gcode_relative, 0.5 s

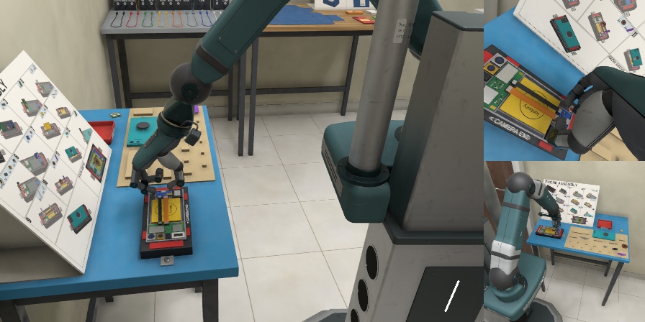R 34 535 42, 0 -23 -97, -2 97 -23, 11, tips 17 28 106, 18 66 108, 6 44 74. Base. Camera -651 408 542, 85 -4 -53, -3 -100 3

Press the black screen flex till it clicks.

G91 G1 X-0.9 Y0.7 Z-9.7 A0.0 B0.0 C0.0 S11.6
